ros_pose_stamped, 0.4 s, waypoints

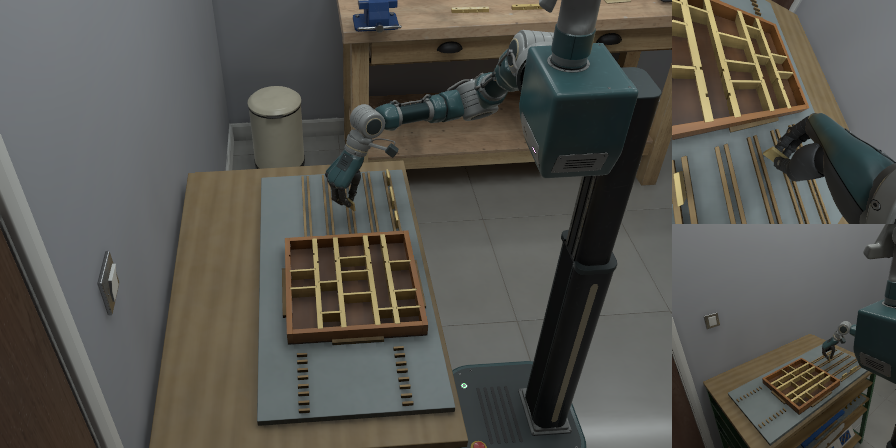R 475 -237 925, -7 -13 -99, 75 64 -14, 1, tips 15 39 125, 23 56 125, 6 54 126, -10 41 57, -21 41 51. Base. Camera 574 1251 2147, -3 -75 -66, -100 6 -2
pose: {position: {x: 0.4751, y: -0.2373, z: 0.9249}, orientation: {x: -0.416, y: -0.906, z: 0.075, w: 0.007}}
gripper: {position: 0.0007}
thumb: {thumb_x: 0.0153, thumb_y: 0.0391, thumb_z: 0.1246}
index: {index_x: 0.0233, index_y: 0.0556, index_z: 0.1253}
middle: {middle_x: 0.0060, middle_y: 0.0541, middle_z: 0.1260}
ring: {ring_x: -0.0102, ring_y: 0.0409, ring_z: 0.0568}
little: {little_x: -0.0214, little_y: 0.0408, little_z: 0.0513}
base: {forward: 0.0000, left: 0.0000, turn_left: 0.000}

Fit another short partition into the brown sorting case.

pose: {position: {x: 0.5162, y: -0.1267, z: 0.9253}, orientation: {x: -0.206, y: -0.971, z: 0.121, w: -0.013}}
gripper: {position: 0.0000}
thumb: {thumb_x: 0.0163, thumb_y: 0.0572, thumb_z: 0.1176}
index: {index_x: 0.0217, index_y: 0.0476, index_z: 0.1223}
middle: {middle_x: 0.0050, middle_y: 0.0438, middle_z: 0.1210}
ring: {ring_x: -0.0100, ring_y: 0.0435, ring_z: 0.0553}
little: {little_x: -0.0210, little_y: 0.0408, little_z: 0.0510}
